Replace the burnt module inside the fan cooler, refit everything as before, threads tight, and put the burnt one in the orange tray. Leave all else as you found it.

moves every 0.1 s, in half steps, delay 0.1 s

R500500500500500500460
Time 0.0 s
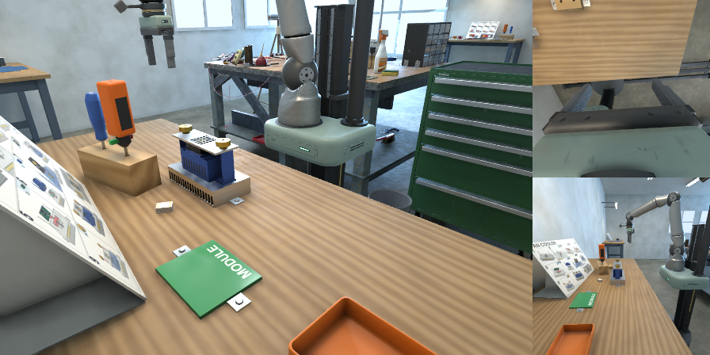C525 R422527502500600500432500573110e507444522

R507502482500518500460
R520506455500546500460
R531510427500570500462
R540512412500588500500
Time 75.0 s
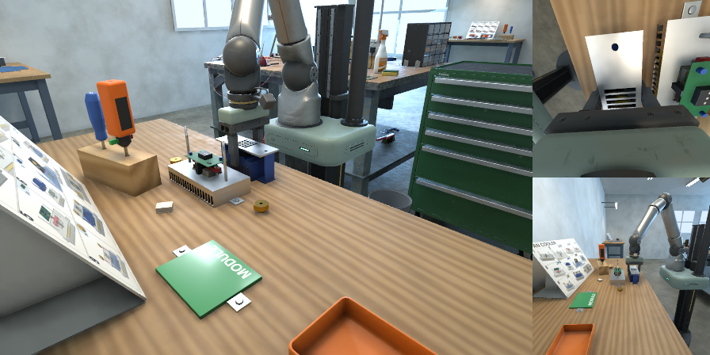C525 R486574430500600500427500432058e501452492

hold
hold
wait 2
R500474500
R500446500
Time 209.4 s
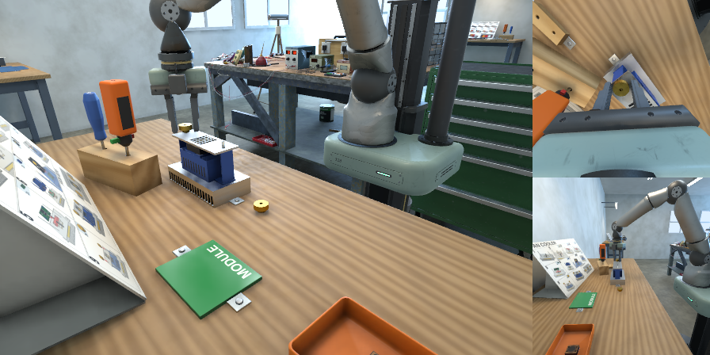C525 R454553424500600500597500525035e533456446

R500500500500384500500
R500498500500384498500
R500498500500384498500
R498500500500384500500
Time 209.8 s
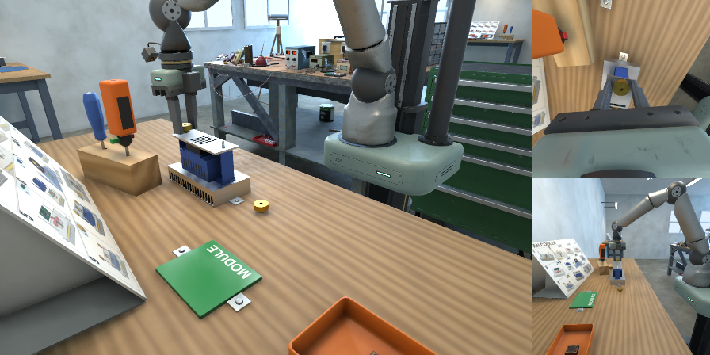C525 R454552424500600501541499591035e531455451

R500500500498384500500
R500500500500384500500
R500498502500384500500
R500498500500384500500
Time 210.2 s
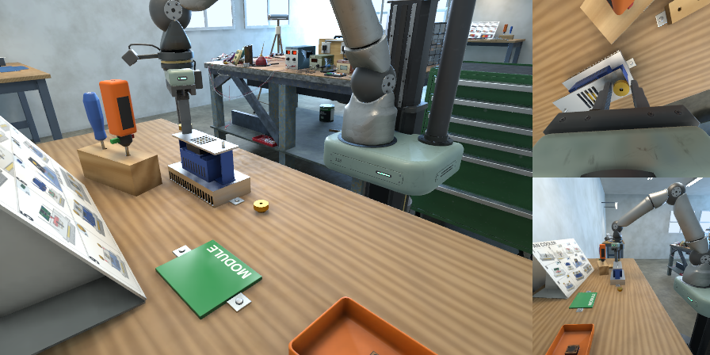C525 R454552424500600500454500589035e529454456

R500500500500384500500
R500502500500384500500
R500500500500384500500
R500500500500384500500
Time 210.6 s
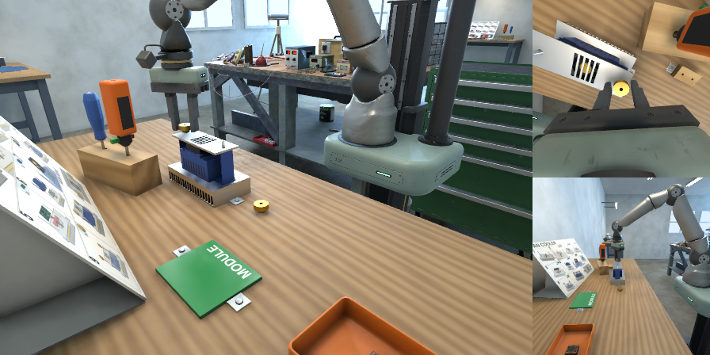C525 R454552424500600500402500520035e527454460

R500500500500384500500
R500500500500384500500
R500500500500384500500
R500500500500384500500
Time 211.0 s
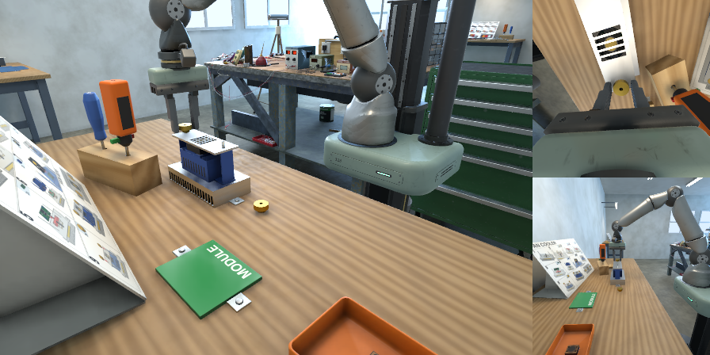C525 R454552424500600500423500436035e525454464

R500500500500384500500
R500500500500384500500
R500500500500390500500
R500500500500414500500
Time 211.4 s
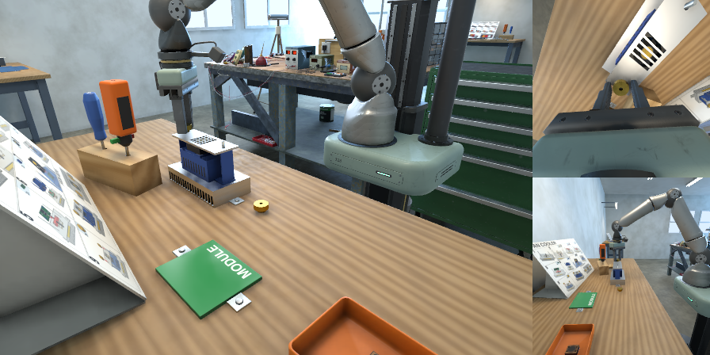C525 R454552424500600500501500400035e522455469

R500500500500440500500
R500502500500454500500
R500502500500456500500e485508525
R500502500500458500500e468520555
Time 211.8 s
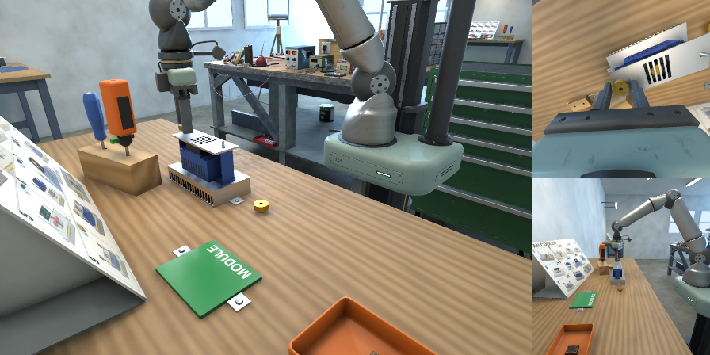C525 R454552424500600500547500411035e521456472

R500500502500472500500e470518551
R500498502
hold
R500500498
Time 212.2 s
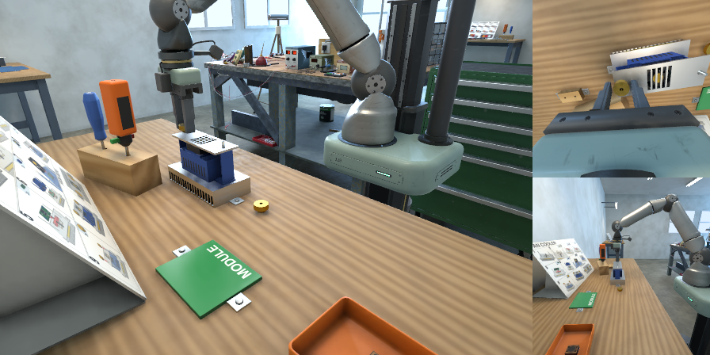C525 R454552424500600501561501421035e516459480

R498500500498504500465
R500500500500540500500
R500500500500586500500
R500500500500612500500
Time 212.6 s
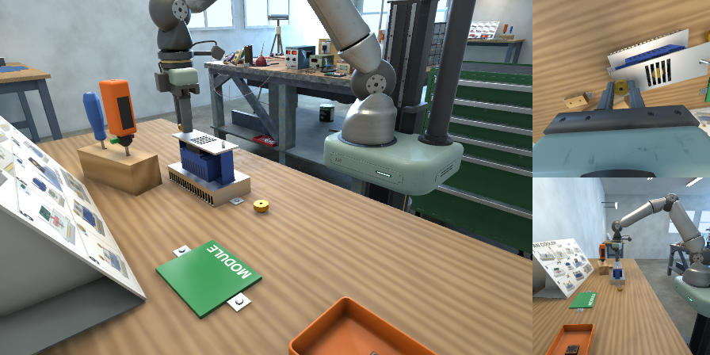C525 R454552424500600500542500409025e516458479

R500500500500616500500
R502500500500616500500
R500500500500616500500
R500500500500616500500
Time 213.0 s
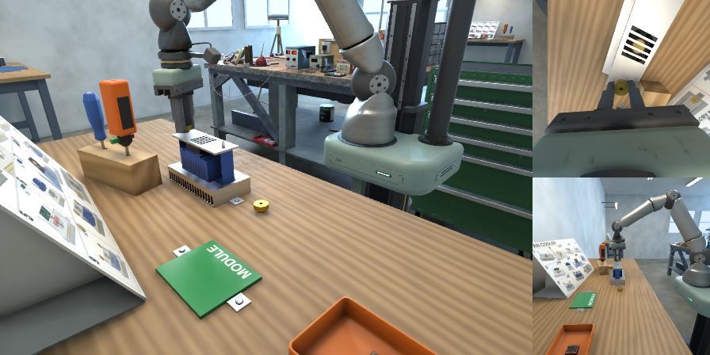C525 R454552424500600500456500410025e520456473

R500500498500616500500
R500500498500616500500
R500500498500618500500
R500500498500616500500
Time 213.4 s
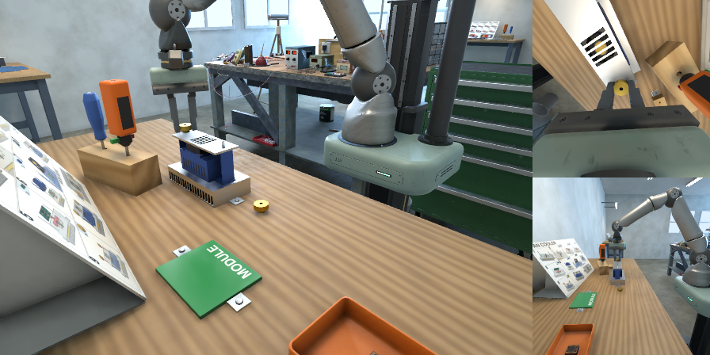C525 R454552424500600500402500479025e523455468

R500500498500616500500
R500500498500616500500
R500500498500616500500
R500500498500616500500
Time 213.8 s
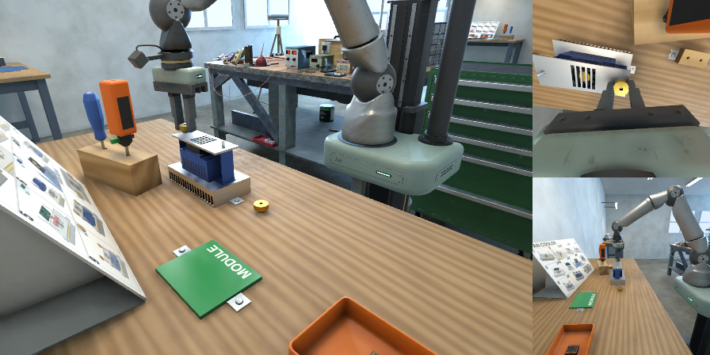C525 R454552424500600500430500571025e526454462

R500500498500614500500
R498500498500590500500
R498500500500558500500
R498500500500542500500
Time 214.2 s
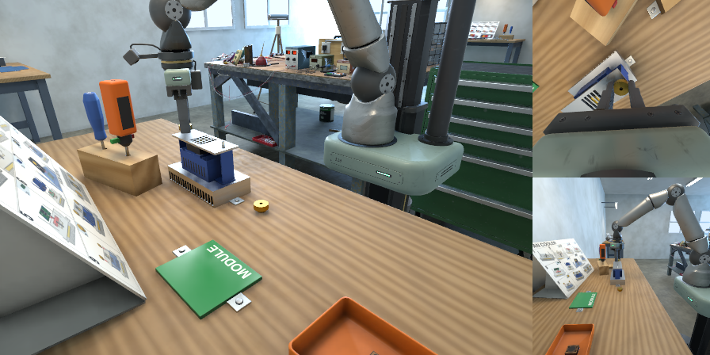C525 R454552424500600500486500599025e527454459

R498500500500538500500
R498500500500538500500
R498500500500538500500
R498500500500538500500
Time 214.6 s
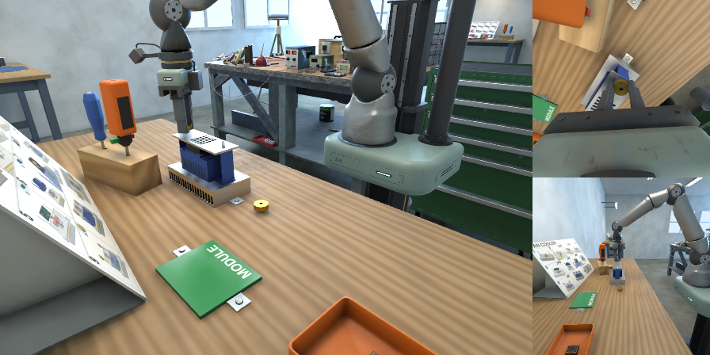C525 R454552424500600500516500599025e528454457

R498500500500538500500e500500502
R498500500500538500500
R498500500500538500500
R498500500500538500500
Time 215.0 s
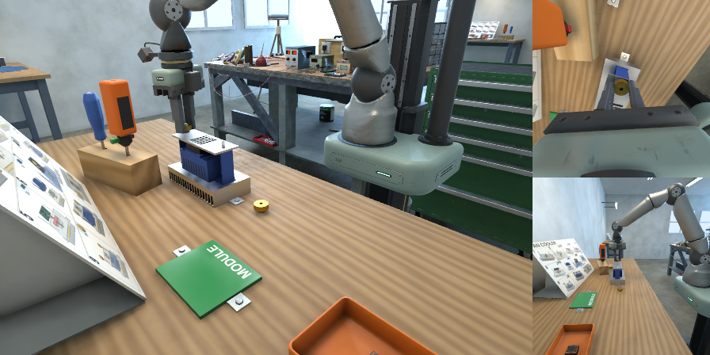C525 R454552424500600500544500590025e528454457

R498500500500540500500
R498500500500564500500
R498502500500596500500
R500502500500612500500
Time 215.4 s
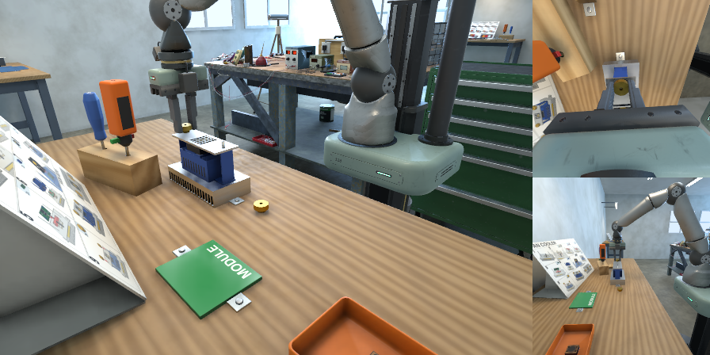C525 R454552424500600500579500562025e529454455

R500502500500616500500
R500502500500616500500
R500502500500616500500
R500502500500616500500
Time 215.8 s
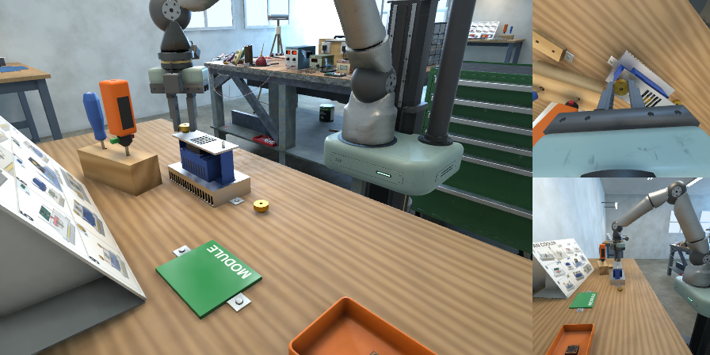C525 R454552424500600500597500478025e531455450

R500502500500614500500
R500502500500592500500
R500502500500564500500
R500502500500550500500
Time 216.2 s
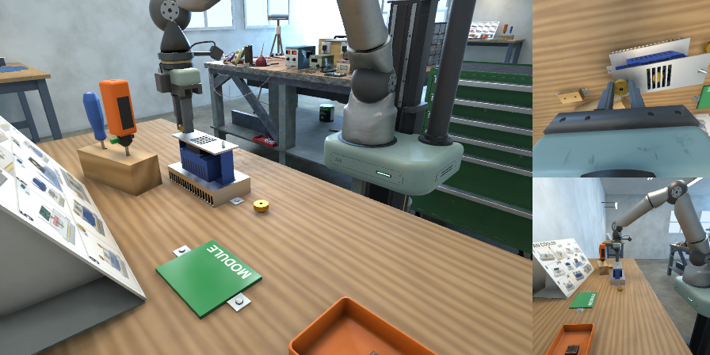C525 R454552424500600500555500417025e533456445

R500502500500546500500e507506480
R502504500500544498500e516518447
R500502500500530500500e519520443
hold
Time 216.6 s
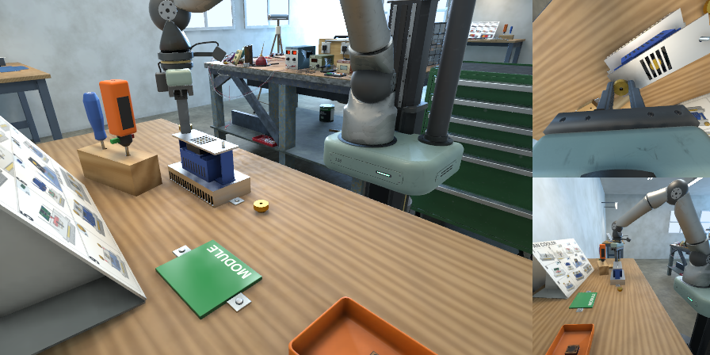C525 R454552424500600500524500403025e535458438

hold
R500502500500450500510
R500502500500400500500
R500500502500384500500
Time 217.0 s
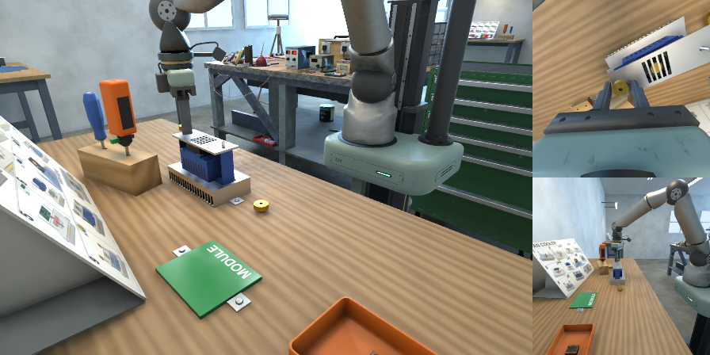C525 R454553424500600500546500411035e536458436

R502498500500384500500
R500498500500384500500
R500500500500384500500
R500500500500384500500
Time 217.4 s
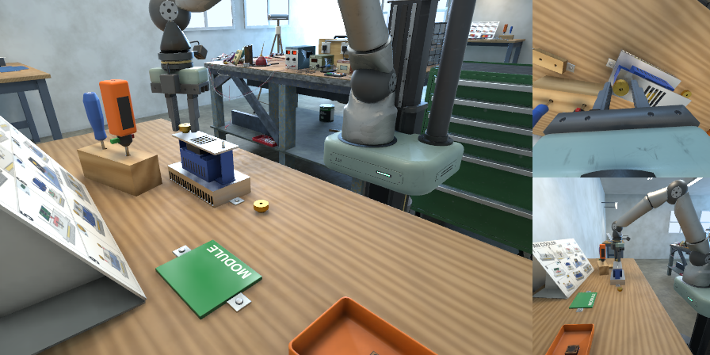C525 R454553424500600500598500481035e534456443

R500500500500384500500
R500500500500384500500
R500500500500384500500
R500500500498384500500
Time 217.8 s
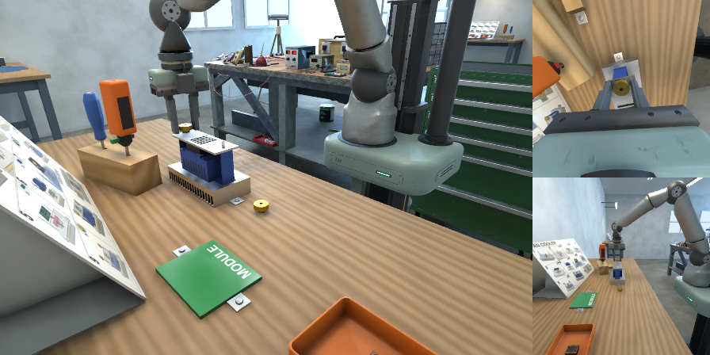C525 R454553424500600500576500565035e532455448

R500500500498384500500
R500500500500384500500
R500500500500384500500
R498500500500384500500
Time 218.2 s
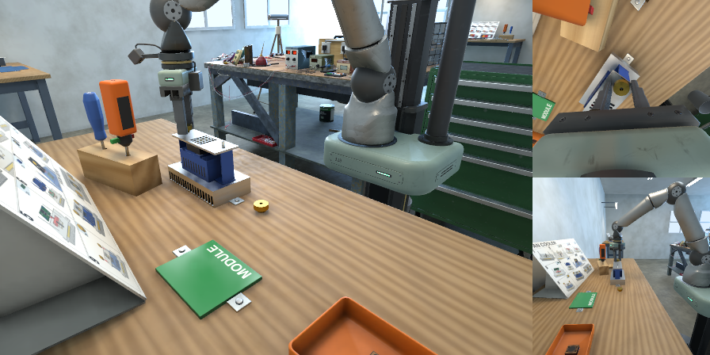C525 R454553424500600500486500599035e529454455

R500500500500384500500
R500500500500384500500
R500500500500384500500
R500500500500384500500
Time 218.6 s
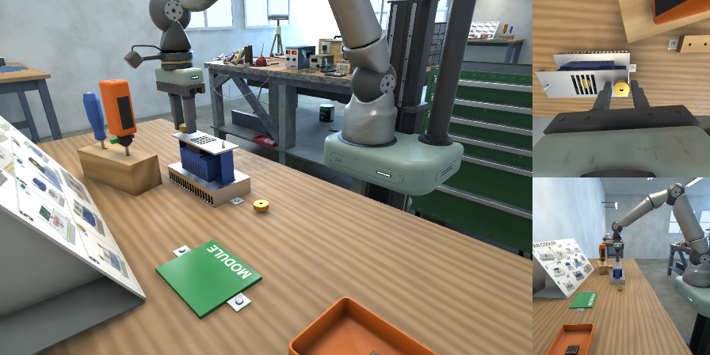C525 R454552424500600500420500560035e528454458

R500500500500384500500
R500500500500384500500
R500500500500384500500
R500500500500384500500
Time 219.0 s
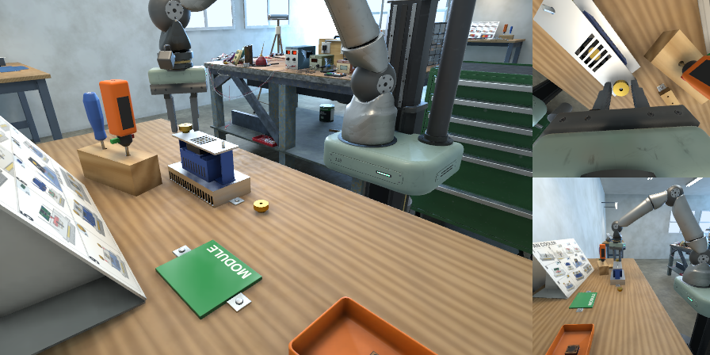C525 R454552424500600500407500464035e525454463

R500500500500384500500
R500500500500384500500
R500500502500386500500
R500500502498384500500
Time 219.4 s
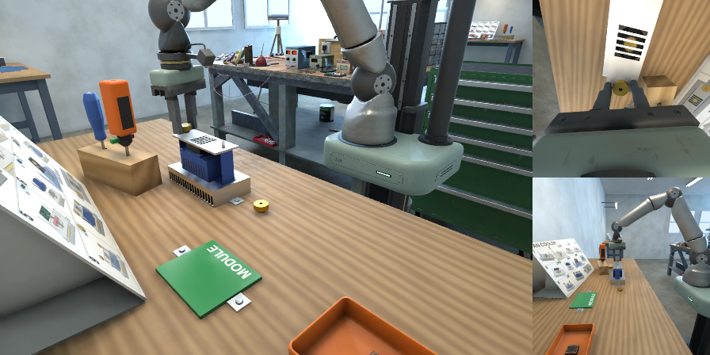C525 R454552424500600500459501409035e523455466

R500500500498388500500
R500500500500414500500
R502502498500442500500
R500502500500454500500
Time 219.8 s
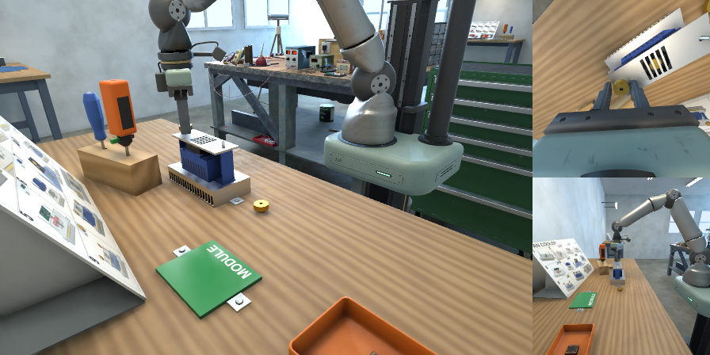C525 R454552424500600500531500405035e521456471

R500500500500454500500e485508525
R500500500500456500500e468520555
R498500502500474500500e472518549
hold
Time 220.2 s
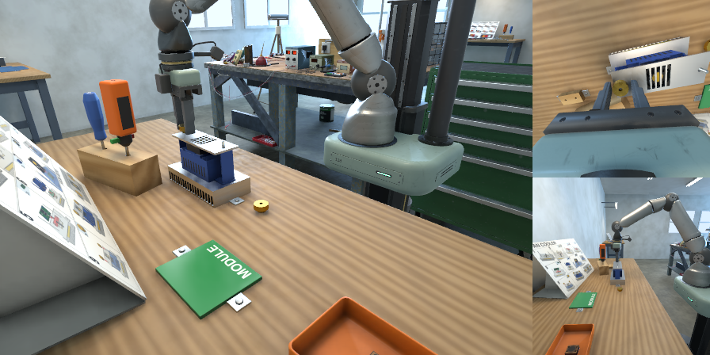C525 R454553424500600500560500420035e517458478

hold
R502500498500500500500
R500500500500506500465
R500500500500544500500
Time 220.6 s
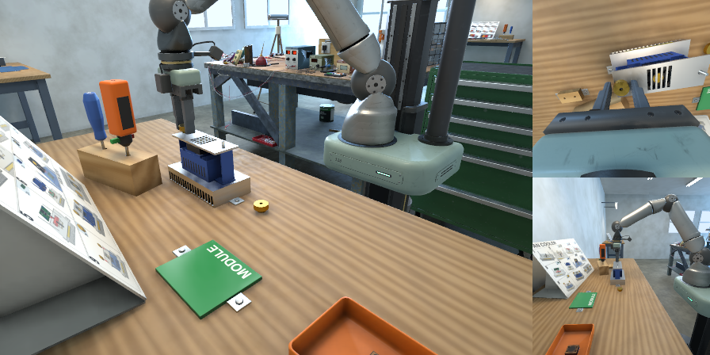C525 R454553424500600500560500420035e516459480

R500500500500590500500
R500500500500612500500
R500500500500616500500
R500500500500616500500
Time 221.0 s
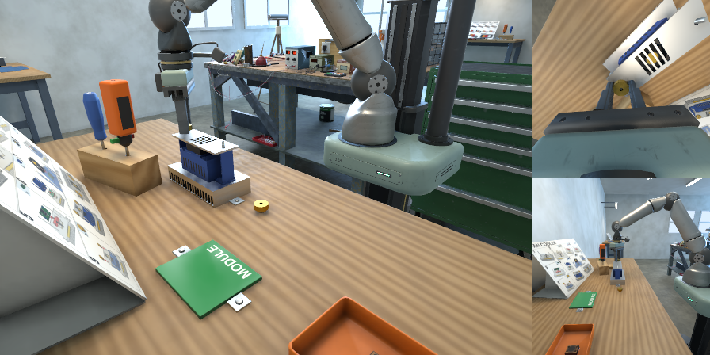C525 R454553424500600500497500400027e518457476

R500500500500616500500
R500500500500616500500
R500500500500616500500
R500500498500616500500
